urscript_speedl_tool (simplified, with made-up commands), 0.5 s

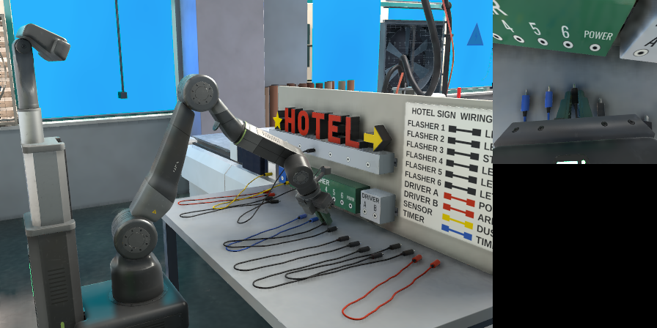R 245 503 1432, 44 82 37, 65 0 -76, 12. Base. Camera 1383, 0 21 98, 100 2 0

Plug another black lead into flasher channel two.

speedl(in_tool([0.077, -0.038, -0.113, -0.04, -0.01, 0.05]), a=5)
rq_move(255)
set_base([0.000, 0.000, 0.000])
